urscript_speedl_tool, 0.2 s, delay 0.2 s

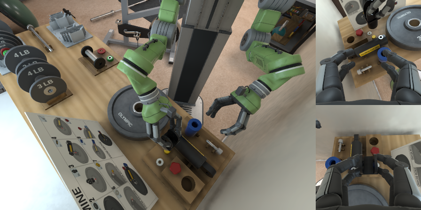R 73 479 180, 44 77 -46, -72 -1 -70, 31, tips 18 -24 146, 18 24 146, -18 24 146, -18 -24 146. L 252 476 237, -59 71 -38, -33 21 92, 68, tips 18 42 147, 18 -42 147, -18 -42 147, -18 42 147. Base. Camera 653, 6 84 53, 100 -7 0

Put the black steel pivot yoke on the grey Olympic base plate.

speedl(in_tool([-0.180, -0.057, -0.136, 0.00, 0.00, 0.00]), a=5) # right
rq_move(222) # right
set_thumb([0.000, 0.000, 0.000]) # right
set_index([0.000, 0.000, 0.000]) # right
set_middle([0.000, 0.000, 0.000]) # right
set_ring([0.000, 0.000, 0.000]) # right
speedl(in_tool([0.008, -0.010, 0.048, -0.29, -0.14, 0.65]), a=5) # left
rq_move(118) # left
set_thumb([0.000, 0.000, 0.000]) # left
set_index([0.000, 0.000, 0.000]) # left
set_middle([0.000, 0.000, 0.000]) # left
set_ring([0.000, 0.000, 0.000]) # left
set_base([0.000, 0.000, 0.00])
